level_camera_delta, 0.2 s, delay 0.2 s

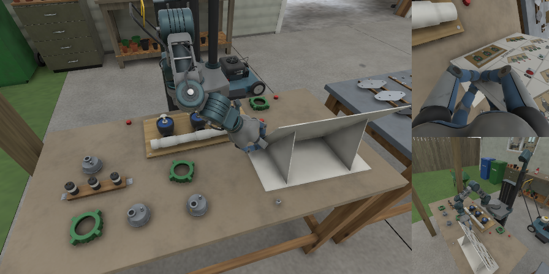R 184 547 499, 62 75 21, 55 -23 -80, 6, tips 0 -15 155, 15 0 155, 0 10 158, -10 0 158. Base. Camera 647, -1 72 70, 100 1 0

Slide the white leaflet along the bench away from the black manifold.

R554500514500500500494t500505497i492499496m500483490r517500490 B500500500
